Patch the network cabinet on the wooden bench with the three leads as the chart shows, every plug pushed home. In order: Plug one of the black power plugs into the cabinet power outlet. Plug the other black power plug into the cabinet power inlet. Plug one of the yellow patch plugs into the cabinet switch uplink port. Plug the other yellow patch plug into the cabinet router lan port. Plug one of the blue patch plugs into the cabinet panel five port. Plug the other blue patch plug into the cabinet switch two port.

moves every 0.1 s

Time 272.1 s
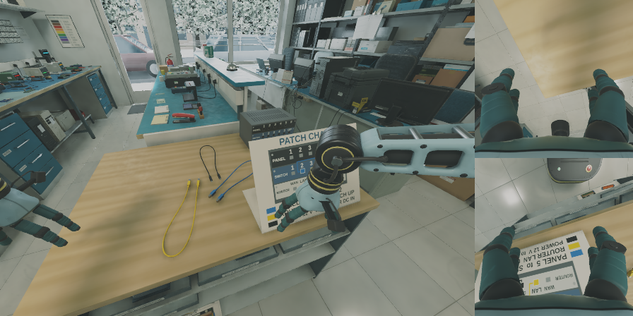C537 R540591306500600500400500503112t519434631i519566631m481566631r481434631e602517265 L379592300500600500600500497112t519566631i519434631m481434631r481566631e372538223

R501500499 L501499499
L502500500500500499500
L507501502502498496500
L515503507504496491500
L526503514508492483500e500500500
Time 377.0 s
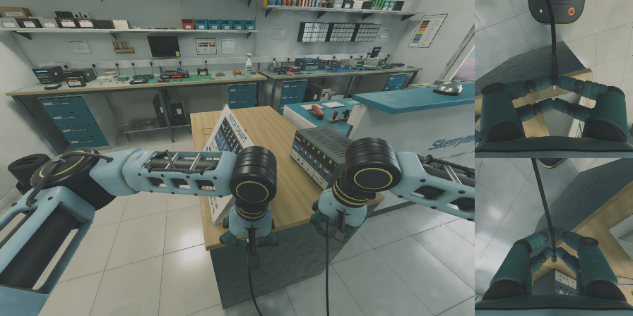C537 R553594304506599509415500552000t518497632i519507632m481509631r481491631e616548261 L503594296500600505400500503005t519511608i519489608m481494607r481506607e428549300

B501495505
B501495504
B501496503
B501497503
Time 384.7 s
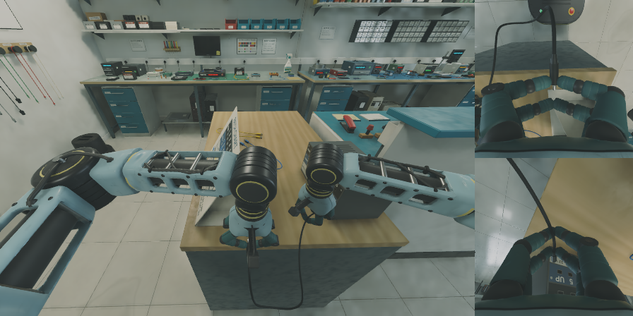C537 R552605320520597510451501587000t518497632i519507632m481509631r481491631e606551275 L503594296500600505400500503005t519511608i519489608m481494607r481506607e428549300

R497517526503523495500e478503522
R496518525503523494500
R497517525503523494500
R499517524503522494500
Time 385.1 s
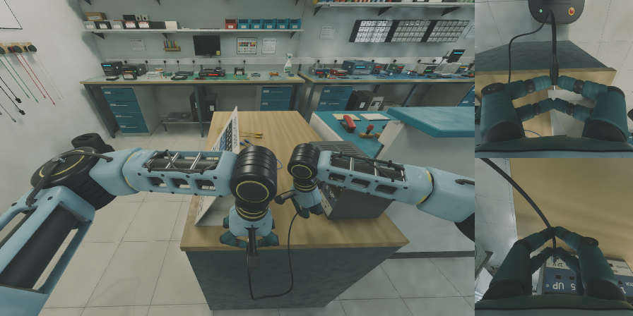C537 R552611329529596506476501597000t518497632i519507632m481509631r481491631e599552282 L503594296500600505400500503005t519511608i519489608m481494607r481506607e428549300

R502516521502520495500
R507515515502515497500
R512514509501509498500
R513510504
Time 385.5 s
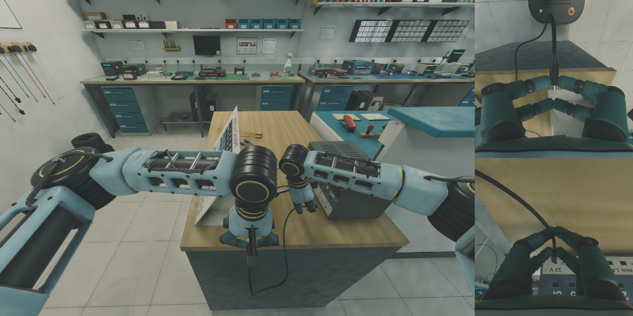C537 R554616335534594501495501600000t518497632i519507632m481509631r481491631e594554286 L503594296500600505400500503005t519511608i519489608m481494607r481506607e428549300

R512507501
hold
R502501499501500500500
hold
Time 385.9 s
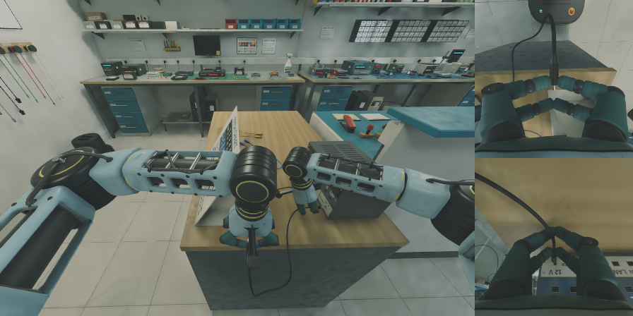C537 R557618335534594501496500600000t518497632i519507632m481509631r481491631e595555285 L503594296500600505400500503005t519511608i519489608m481494607r481506607e428549300

hold
hold
hold
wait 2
R499499500
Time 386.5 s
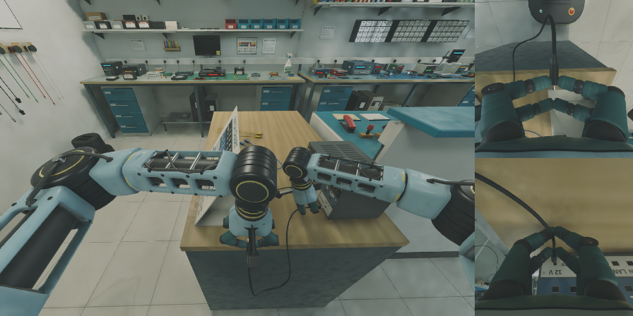C537 R557618335534594502496500600000t518497632i519507632m481509631r481491631e595555285 L503594296500600505400500503005t519511608i519489608m481494607r481506607e428549300

hold
hold
R499499499
hold
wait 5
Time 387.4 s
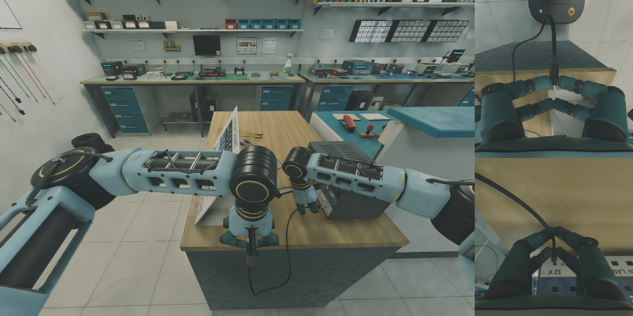C537 R557618336534594502496500600000t518497632i519507632m481509631r481491631e595555285 L503594296500600505400500503005t519511608i519489608m481494607r481506607e428549300

hold
hold
hold
hold
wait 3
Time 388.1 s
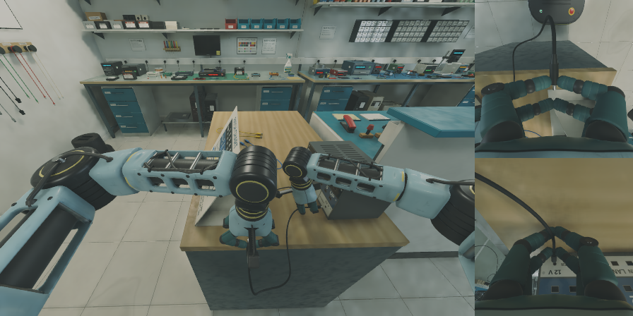C537 R557618336534594502496500600000t518497632i519507632m481509631r481491631e595555285 L503594296500600505400500503005t519511608i519489608m481494607r481506607e428549300

hold
hold
hold
hold
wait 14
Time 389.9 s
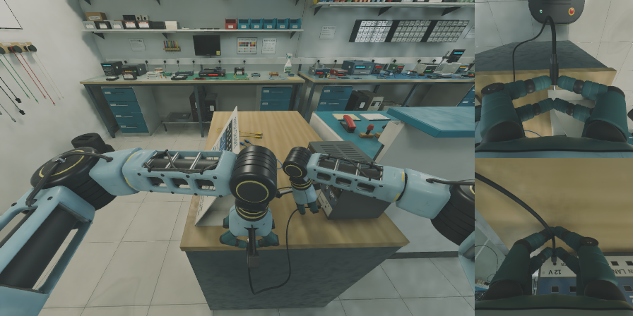C537 R557618336534594502496500600000t518497632i519507632m481509631r481491631e595555285 L503594296500600505400500503005t519511608i519489608m481494607r481506607e428549300

hold
hold
hold
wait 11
R501500500
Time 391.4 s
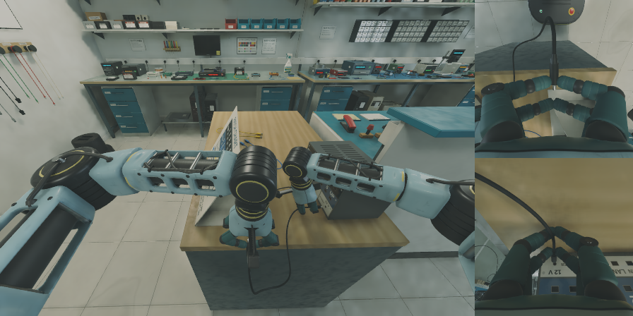C537 R557618336534594502496500600000t518497632i519507632m481509631r481491631e595555285 L503594296500600505400500503005t519511608i519489608m481494607r481506607e428549300

R503500500
R504500500
R505499500
R506499500
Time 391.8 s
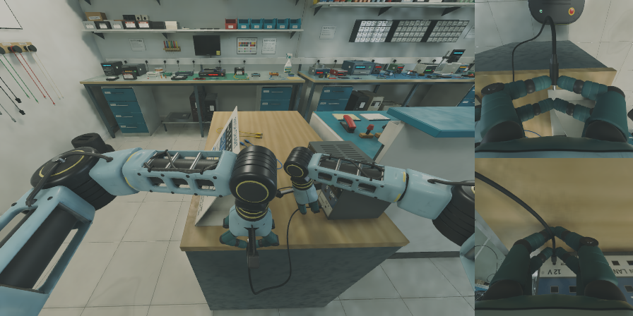C537 R558619336534594501496500600000t518497632i519507632m481509631r481491631e596555285 L503594296500600505400500503005t519511608i519489608m481494607r481506607e428549300

R506499499
R506499499
R506499499
hold
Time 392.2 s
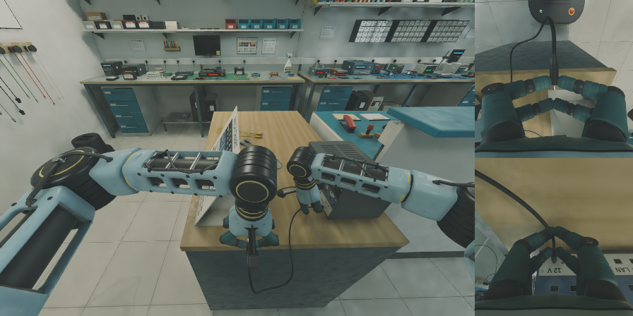C537 R560618336534594502496500600000t518497632i519507632m481509631r481491631e597555284 L503594296500600505400500503005t519511608i519489608m481494607r481506607e428549300

hold
hold
R502500499
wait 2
R504500499t500526483i500463472m500466477r500534476
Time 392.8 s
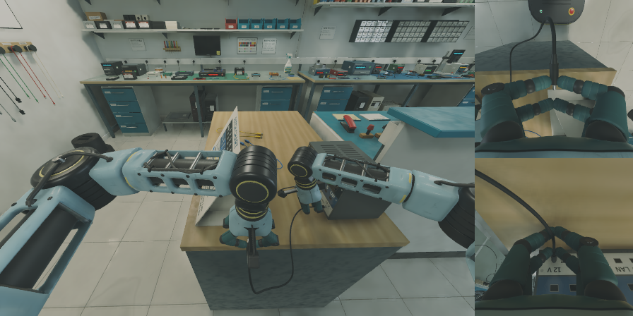C537 R561618336534594502496500600000t518497632i519507632m481509631r481491631e598555283 L503594296500600505400500503005t519511608i519489608m481494607r481506607e428549300

R507500499t500533474i500454456m500457462r500543461
R508500499t501534473i500454454m500457461r500544460
R509500499m500457460
R509500499
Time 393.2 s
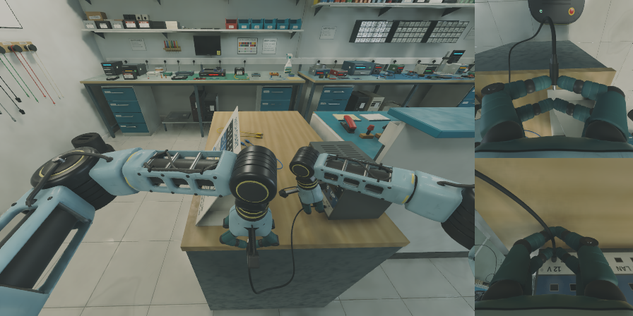C537 R562618336534594502496500600000t519498631i519507632m481508630r481493630e599555283 L503594296500600505400500503005t519511608i519489608m481494607r481506607e429549300

R510500499
hold
Rt500533474m500457461
hold
hold
